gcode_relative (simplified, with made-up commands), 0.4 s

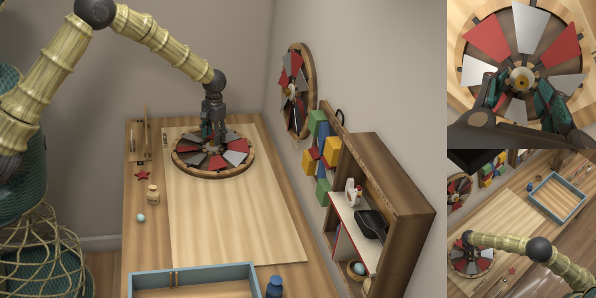R 796 -75 90, 1 0 -100, -43 90 -1, 60. Camera 303 -1478 1065, 29 77 -57, 94 -33 4

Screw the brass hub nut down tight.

G91 G1 X-36.2 Y-8.4 Z64.0 A2.0 B-9.1 C-0.2 S60.0
